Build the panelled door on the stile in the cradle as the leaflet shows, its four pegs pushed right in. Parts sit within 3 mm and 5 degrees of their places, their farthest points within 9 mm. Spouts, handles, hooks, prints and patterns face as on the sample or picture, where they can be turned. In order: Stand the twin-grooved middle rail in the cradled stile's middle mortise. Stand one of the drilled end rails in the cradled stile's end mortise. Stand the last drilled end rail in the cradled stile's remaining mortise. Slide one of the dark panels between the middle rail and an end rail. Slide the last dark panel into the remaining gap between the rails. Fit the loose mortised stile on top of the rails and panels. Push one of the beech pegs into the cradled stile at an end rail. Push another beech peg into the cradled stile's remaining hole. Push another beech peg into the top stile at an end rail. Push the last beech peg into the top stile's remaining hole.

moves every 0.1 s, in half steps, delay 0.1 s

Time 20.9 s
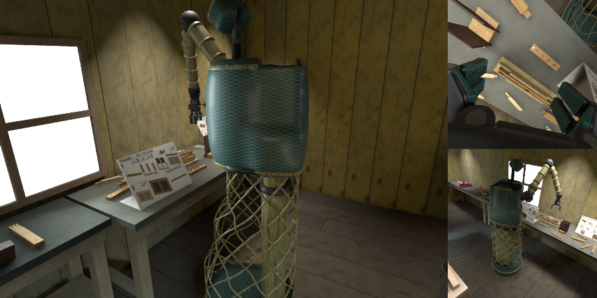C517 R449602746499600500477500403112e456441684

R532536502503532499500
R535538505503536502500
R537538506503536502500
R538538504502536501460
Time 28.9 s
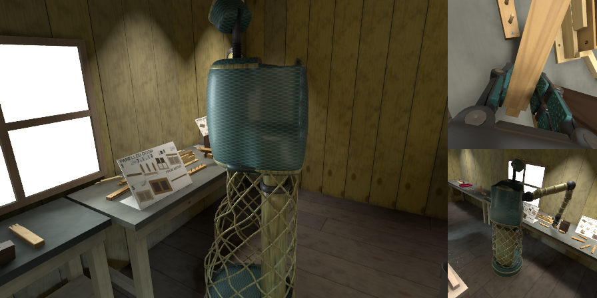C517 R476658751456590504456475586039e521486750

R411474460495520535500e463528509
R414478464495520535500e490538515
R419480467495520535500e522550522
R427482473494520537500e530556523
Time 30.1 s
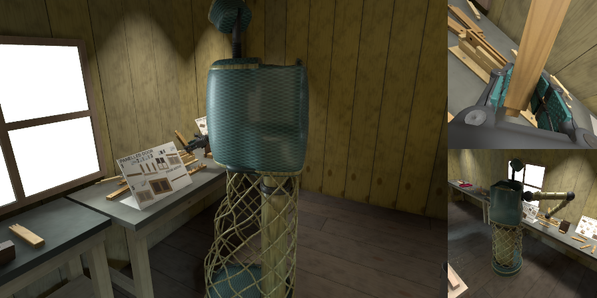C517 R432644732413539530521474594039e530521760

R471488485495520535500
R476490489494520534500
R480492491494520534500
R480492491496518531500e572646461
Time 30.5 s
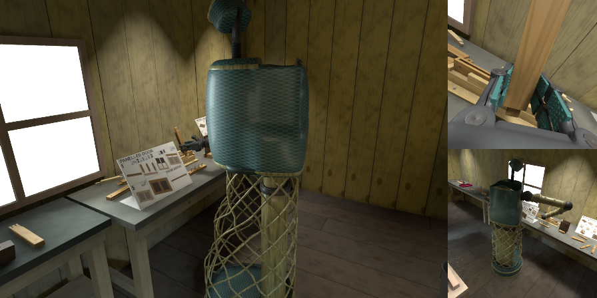C517 R425641728412519543541486590039e545550759

R483492489497516527500e561634456
R491494492498512521500e536596464
R493494493500508514500e513558477
R496498495500504507500e505528489
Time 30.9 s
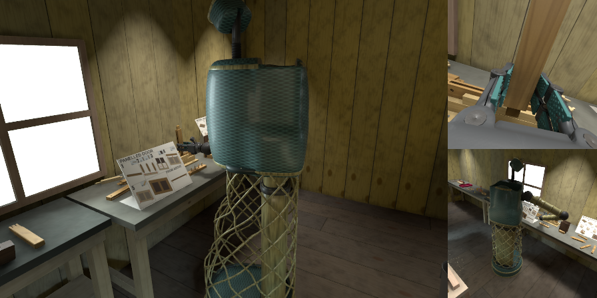C517 R421640727416503553553498585039e557576751

hold
R500500500
hold
hold
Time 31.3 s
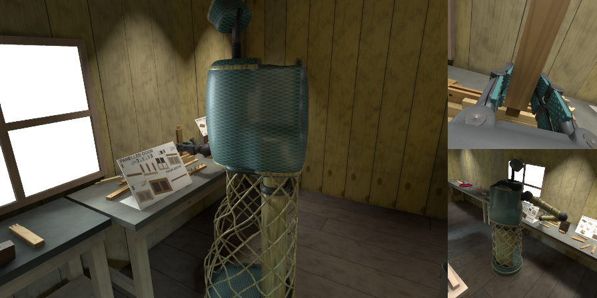C517 R421640727416500555555500584039e558580750

hold
hold
R500498500
hold
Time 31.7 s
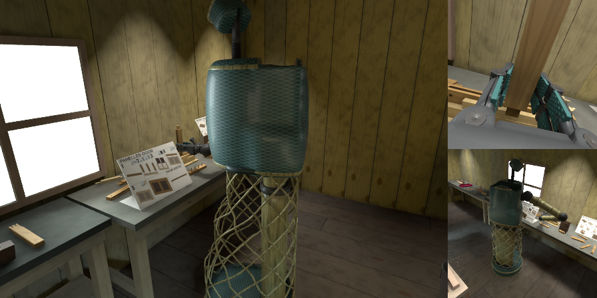C517 R421640727416500555555500584039e558580750

hold
hold
R488500507
R474502517e509528487
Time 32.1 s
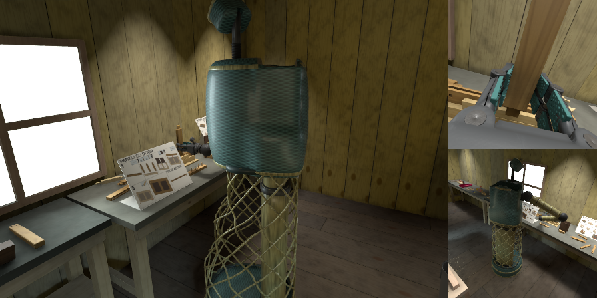C517 R421639727416500555555500584039e558580750

R460504531e513546477
R454508536501500503500e501546481
R459514533e492538487
R467520524500500500500e499544480
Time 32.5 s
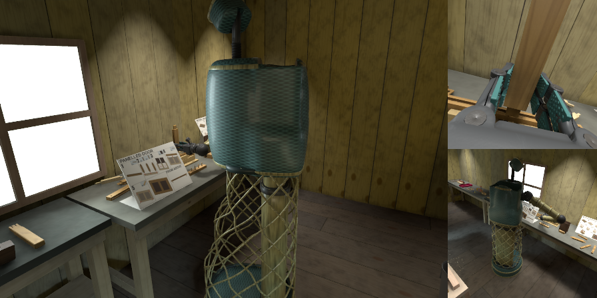C517 R412641734417499555555500583039e559588747

R482522512e511544476
R496520502e513536477
R502520497e510524485
R501520498e504516491
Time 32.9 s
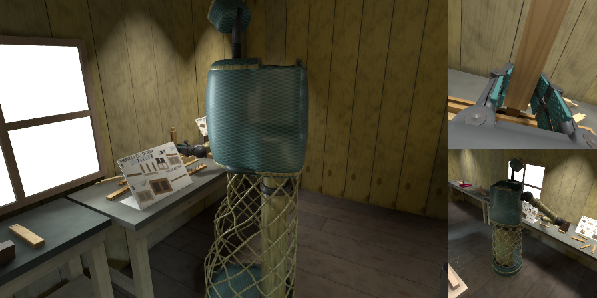C517 R409645736417499555555500583039e560597742

R501526498498500496500e501514491
R500530500e501514491
R501540498e499518490
R501546498
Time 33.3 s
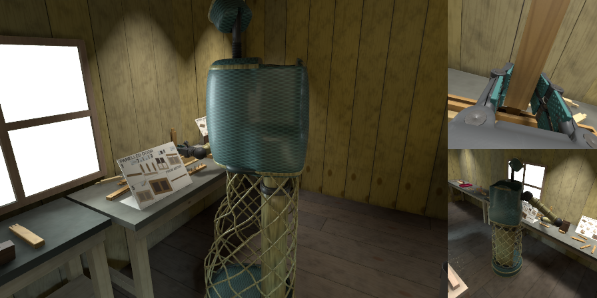C517 R408647736417498555555500583040e560600740

R503546499496500492500
R504542498495500489500
R505532496
hold
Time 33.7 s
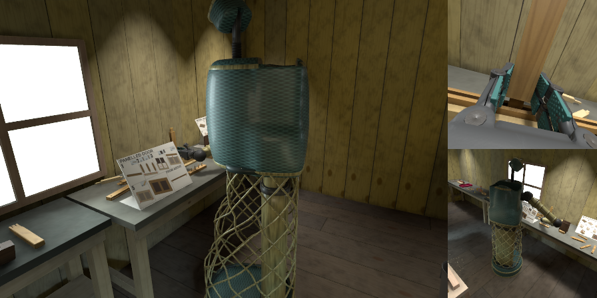C517 R408652736417499556556501583040e560603738

hold
R505522496
hold
R505518496499498497500
R506514494500498500500
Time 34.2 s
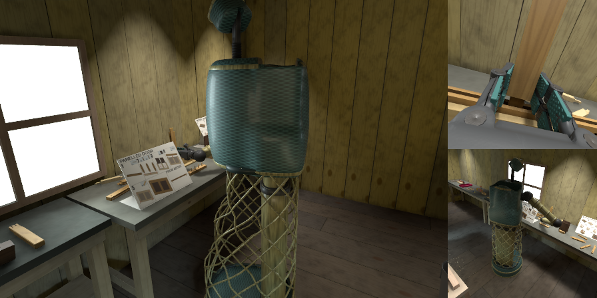C517 R408652736417499556556501583039e560603738

R504510493503498502500
R504506493502500504500
R504502493504500505500
R502498494504500505500
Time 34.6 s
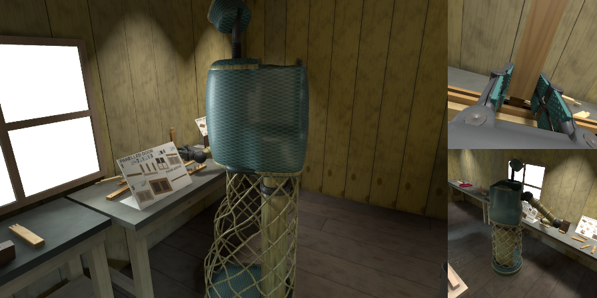C517 R409652736417494555555501583039e561605737

hold
hold
R501498498
R503498499501498498500
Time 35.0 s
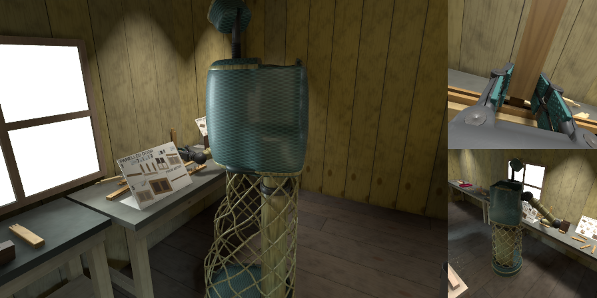C517 R409652736417491555555500583039e561607736

R505498503
R505498503504500498500
hold
hold
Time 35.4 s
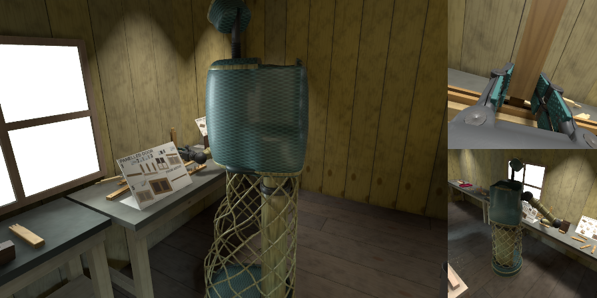C517 R409652736416491554554500584039e561605737

R505498503
R507498504505502496500
hold
hold
R507500507
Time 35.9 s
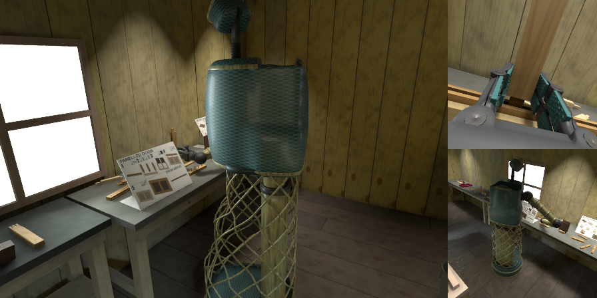C517 R409652736416491554554499584039e561605737

R507500507505502496500
hold
R507500507505502496500
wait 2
R509500508
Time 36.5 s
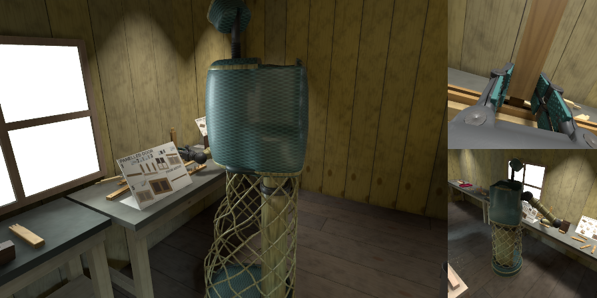C517 R409652736416491554554499584039e561605737

R509500511506502494500
hold
hold
hold
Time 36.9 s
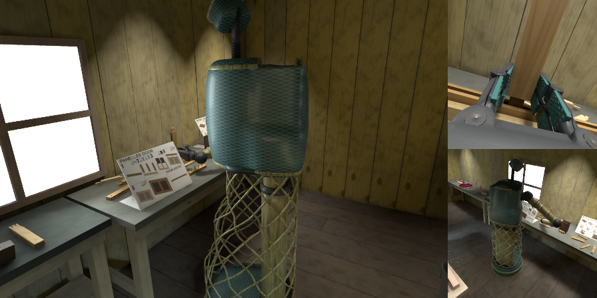C517 R409652736416491553554498584039e561604738

R511502509
R509502511508504496500
hold
R509500508505502496500
hold
